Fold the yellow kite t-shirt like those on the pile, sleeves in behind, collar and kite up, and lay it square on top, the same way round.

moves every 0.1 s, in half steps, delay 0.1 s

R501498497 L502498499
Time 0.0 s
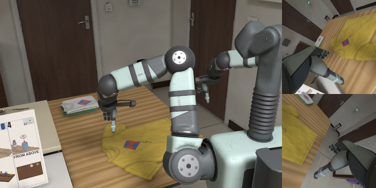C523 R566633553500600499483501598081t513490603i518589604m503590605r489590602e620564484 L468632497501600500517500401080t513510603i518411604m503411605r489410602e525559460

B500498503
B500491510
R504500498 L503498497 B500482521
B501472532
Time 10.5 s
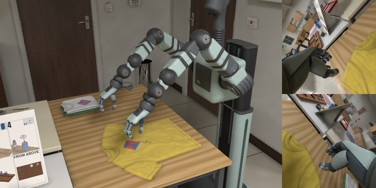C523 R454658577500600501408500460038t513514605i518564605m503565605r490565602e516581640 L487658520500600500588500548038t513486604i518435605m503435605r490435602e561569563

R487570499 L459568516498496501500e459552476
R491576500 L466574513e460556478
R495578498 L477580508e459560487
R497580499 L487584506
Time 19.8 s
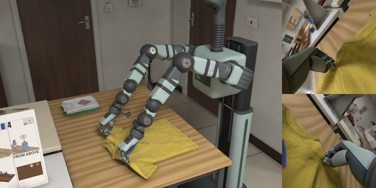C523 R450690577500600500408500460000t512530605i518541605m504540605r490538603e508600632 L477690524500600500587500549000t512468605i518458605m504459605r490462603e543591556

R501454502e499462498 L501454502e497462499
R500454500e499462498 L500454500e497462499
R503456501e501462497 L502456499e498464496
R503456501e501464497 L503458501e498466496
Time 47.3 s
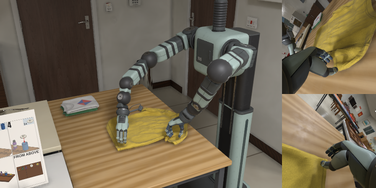C523 R474689557500600500489500401026t513521604i517559605m503559605r490559602e508612636 L538689567500600500586500450028t513481604i518441605m503440605r489440602e569585509

R500526504498494501500 L504528505500504500500
R501526506 L504524505500504500500
R499520507500496500500 L504518505500504500500
R501512506 L502514504
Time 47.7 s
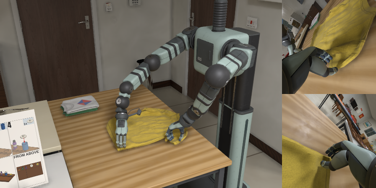C523 R473694558500600500492500400026t513521604i517559605m503559605r490559602e512615631 L538694568501600500585500448028t513481604i518441605m503440605r489440602e568590510

R502506504498498501500 L502510504498502501500
hold
hold
hold
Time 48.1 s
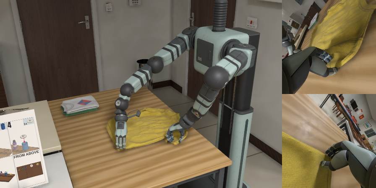C523 R472697558500600499494499400026t513521604i517559605m503559605r490559602e516616626 L538696568500600500584500446028t513481604i518441605m503440605r489440602e567592511

hold
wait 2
R505496507
hold
R505496507
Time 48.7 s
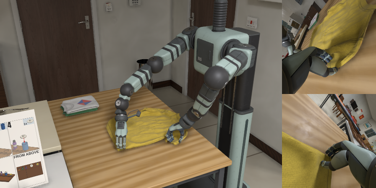C523 R472696558500600499494499400026t513521604i517559605m503559605r490559602e515616626 L538696568500600500584500446028t513481604i518441605m503440605r489440602e567592510

hold
hold
R504496505
R504498505 L501502502
R504500505 L501504502
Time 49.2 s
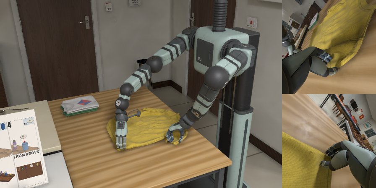C523 R473696558500600499494499400026t513521604i517559605m503559605r490559602e515616627 L538696568500600500584500446028t513481604i518441605m503440605r489440602e567592511

R504504505 L501506502
R504504505 L502506504
R504504505 L503506503
R504504505 L503506501i500499500
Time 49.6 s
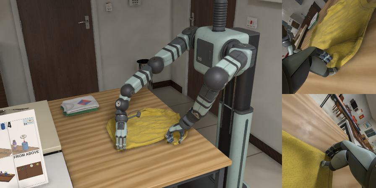C523 R473698558500600499494499400026t513521604i517559605m503559605r490559602e516617626 L538697568500600500584500447027t513481604i518441605m503441605r489440602e567593511

R502504506
R504504505 Lm500499501
R504506505
Li500498501
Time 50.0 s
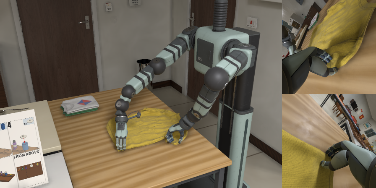C523 R473698558500600499494499400026t513520604i517559605m503559605r490559602e518618624 L538697568500600500585500447027t513481604i517441605m503441605r489440602e567593511

Rt500499501 L503506501
Lm500498501
hold
Li501497501
R504506505500500500500
hold
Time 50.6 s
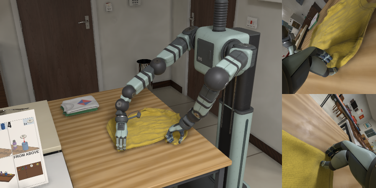C523 R473698558500600500494500400026t513520605i517559605m503559605r490559602e518618624 L538697568499600500585501447027t513481604i517442605m503441605r489440602e567594511

Li501496500
R503504507t500504500i500497500m500497500r500496500 Lt500497500i500503500m500503500r500504500
Rt500506500i500495500m500495500r500495500 Lt500495500i500505500m500505500r500506500
Rr500494500 L503504501i500504500
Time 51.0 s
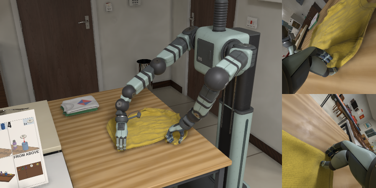C523 R473698558500600500494500400024t512521605i517558605m503558605r490558602e518618624 L538697568499600500585501447025t513480604i518442605m503442605r489442603e567594511

Rt500506500i500495500m500495500r500494500 Lt500496500i500505500m500505500r500506500
Rt500506499i500495500m500495500r500494500 Lt500496500i500505500m500505500r500506500
Rt500507499i500495500m500495500r500494500 L504506498i500505500r500506500
Rt500507499i500495500m500495500r500494500 Lt499496500i500505500m500505500r500506500
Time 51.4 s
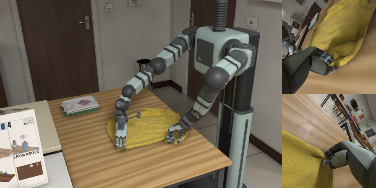C523 R472698558500600500494500400016t513524605i517553605m503552605r490551603e518618624 L538697569499600500585500447016t513475604i518447605m503447605r489448603e567593511

Ri500495500m500495500r500494500 Lt499496500i500506500m500505500r500506500
Rt500505500i500494500m500495500r500494500 Lt500496500r500506499
Rt500505500i500494500m500495500r500494499 Lt500495500i500506500m500505500r500506499
Rt500505500i500494499m500495500r500494499 Lt500495500i500506500m500505500r500506500
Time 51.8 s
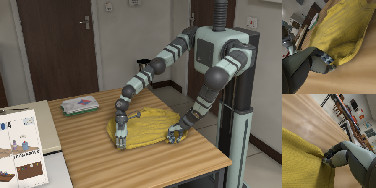C523 R472698558500600500494500400005t512529605i517547606m503547605r490544603e518618624 L538697569499600500585501447006t513471605i518452606m503453605r489455603e567593511

Rt500507500i500493499m500494500 Lt500495500i500507499m500505500
Rt500505499i500494498m500494499 Lt500494500i500503499m500505500
R504504505t501510497m500497498 Lm500506499
R504504505t503526490i499486494m501492496 Lt501489497i499507498m500503499
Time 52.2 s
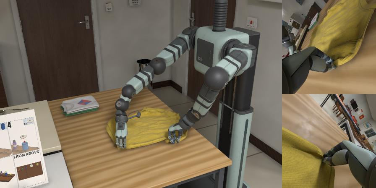C523 R473698558500600500494500400000t512530606i518542606m503542606r489539602e518618624 L538697569499600500585500447001t512470606i518456606m503457606r489461603e567593511

Rt505537481i498480490m501489494 Lt503474489i498515493m501507496
Rt506540477i498478488m501488493 Lt505462480i497522489m501511494
Lt506459476i497525486m501512493
L504504500i495524487
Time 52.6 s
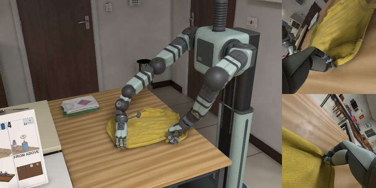C523 R472698558500600500494500400000t512532605i517542605m505542606r490538602e518618624 L538697568500600500585500447000t513470606i519457606m505458606r489461603e567593511

Li496524487
L504506500t505460477
Rm500488493
hold
R506504504
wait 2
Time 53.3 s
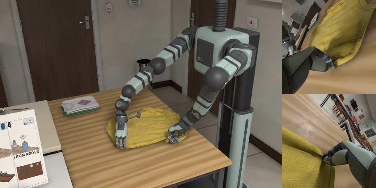C523 R472698558500600500494500400000t513532605i518542605m503541605r490538602e518618624 L538697568500600500584500447000t513469606i518457606m505458606r489461603e567593511

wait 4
R505502507e492500508 L507498501
R505496507e483494516 L510488502
R506488508e473490523 L509472507500498500500
R504480509500498500500e472484530 L511460510
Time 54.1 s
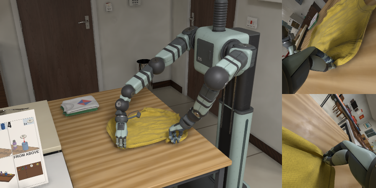C523 R472698558500600500494500400000t513532605i518542605m503541605r490538602e516617625 L539697568500600500584500446000t513469606i518457606m505458606r489461603e567592511

R503476512e471484528 L512454512502498499500
R504478514e477486523 L512456512
R501478513e482490519 L509456516
R499480513e484490518 L508458518
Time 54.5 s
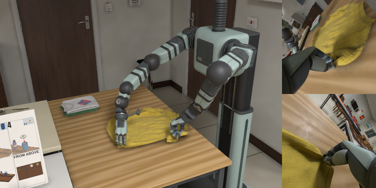C523 R472694559500600500495500400000t513532605i518542605m503541605r490538602e511614632 L541688570500600500585500448000t513469606i518457606m505458606r489461603e569586509

R499482513e486490517 L505458522
R498482516 L502460525
R499484518 L499462529
R498486520 L500464530
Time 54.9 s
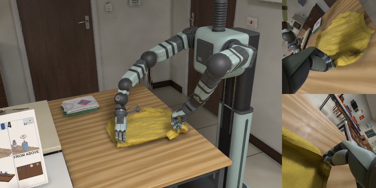C523 R472691561500600500495500400000t512533605i518542605m503541605r490538602e507611637 L542680573501600500585500448000t513469606i518457606m505458606r489461603e568579511

R496488521 L497466534
R495488519 L494470535
R495490519 L493474540
R496490521 L492476541
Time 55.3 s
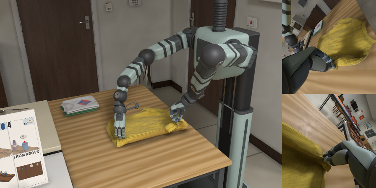C523 R471689565500600500495500400000t512533605i518542605m503541605r490538602e504610642 L541673579501600500585499447000t513469606i518457606m505458606r489461603e563572517

R496492521 L490480542
R496492521 L488482542
R497494519502500499500 L489488540
R497496514 L490490533501498502500
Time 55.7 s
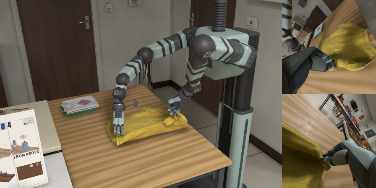C523 R469687569500600500495500400000t512533605i518542605m503541605r490538602e502609646 L540669587501600500585499447000t513469606i518457606m505458606r489461603e556565528

R500498511 L493494523
R501498508 L496496515
L500498509
hold
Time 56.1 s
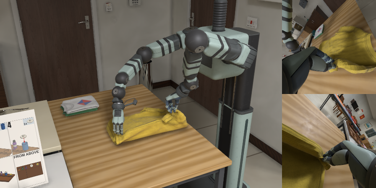C523 R468687571500600500495500400000t512533605i518542605m503541605r490538602e502608648 L537667593501600500585500448000t513469606i518457606m505458606r489461603e552563536

hold
hold
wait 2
R502500499
R501500497
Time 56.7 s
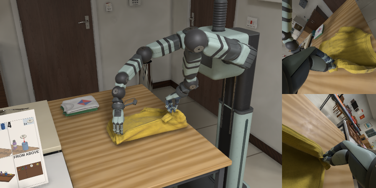C523 R468686571500600500495500400000t512533605i518542605m503541605r490538602e502608648 L537667594501600500585500448000t513469606i518457606m505458606r489461603e551563536

hold
hold
hold
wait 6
R501498506 L498500510
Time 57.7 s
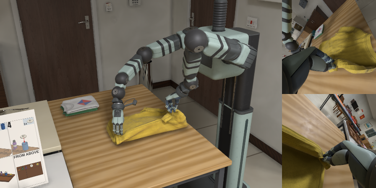C523 R468687571500600501495501400000t512533605i518542605m503541605r490538602e502608647 L537667593501600500585500448000t513469606i518457606m505458606r489461603e551563536

R500498511 L495500519
R497496519498502501500 L489500531
R494496522 L484502539
R493498525 L484506544498500501500
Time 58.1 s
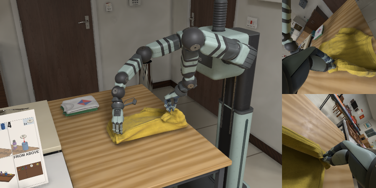C523 R467686573500600500494500400000t512533605i518542605m503541605r490538602e501608649 L535668597501600500585500448000t513469606i518457606m505458606r489461603e549562541

R494498522 L486508543
R496498521 L488510542
R495498519 L487512541
R496498521 L487514541
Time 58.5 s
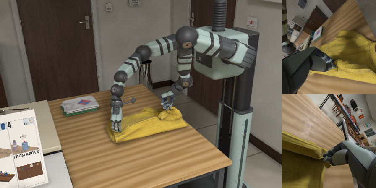C523 R466686578500600500494500400000t512533605i518542605m503541605r490538602e500608653 L532670606501600499585499448000t513469606i518457606m505458606r489461603e545563552

R495500519 L488518538
R495502519 L490522537
R497504519 L491524534
R498506516 L491528530e486544508
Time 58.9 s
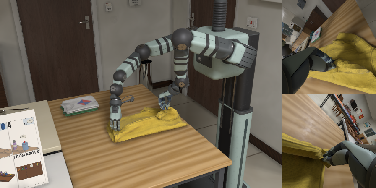C523 R464687582500600500494500400000t512533605i518542605m503541605r490538602e499607657 L529674614501600499585499448000t513469606i518457606m505458606r489461603e542567561

R497508514 L492530527e486558493
R497510514 L493534525e487564490
R497510514 L493534523e490562491
R497510514 L493536523e491558500
